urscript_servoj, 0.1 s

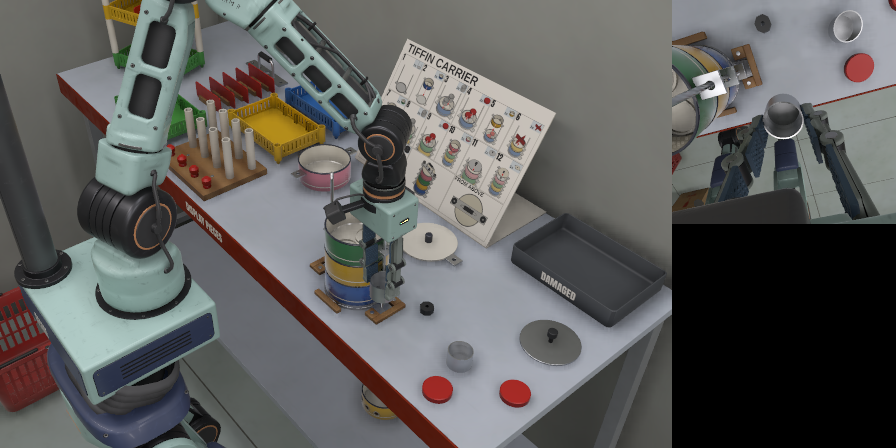R joints -16 21 -56 124 26 46 -55, 355 -203 158, 2 0 -100, -1 -100 0, 42. Torso joints 404. Base. Camera -271 -872 1011, 48 61 -63, 78 -62 0
servoj([-0.2805, 0.3689, -0.9699, 2.1662, 0.4477, 0.7955, -0.9648])
rq_move(177)
set_torso([0.404])
set_base([0.000, 0.000, 0.0000])

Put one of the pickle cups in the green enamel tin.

servoj([-0.4947, 0.1936, -1.1007, 2.1946, 0.2412, 0.8658, -0.7443])
rq_move(194)
set_base([0.000, 0.000, -0.0003])
